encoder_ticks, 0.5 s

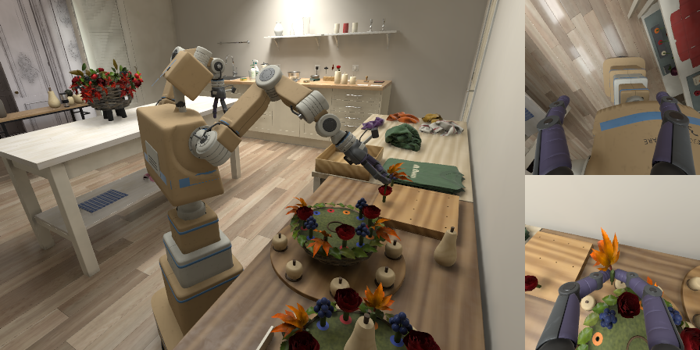R joints 133 -1 103 107 41 -9 -64, 397 -679 260, 48 -60 -64, -79 -62 0, 2, tips 0 -10 145, 0 9 146. L joints 153 17 -93 110 -81 60 -83, 248 130 316, 0 0 -100, 0 -100 0, 126, tips 0 75 146, 0 -74 147. Torso joints 435. Base. Camera -328 -1153 648, 48 77 -42, 84 -54 -4
3566,2032,3215,3270,2510,1946,1322,2,0,-10,145,0,9,146,3791,2241,988,3302,1123,2726,1098,126,0,75,146,0,-74,147,435,0,0,2048

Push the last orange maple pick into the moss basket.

3562,2032,3217,3264,2508,1948,1327,0,0,0,140,0,-7,138,3789,2238,983,3297,1122,2725,1093,126,0,75,146,0,-74,147,435,-85,7,2010
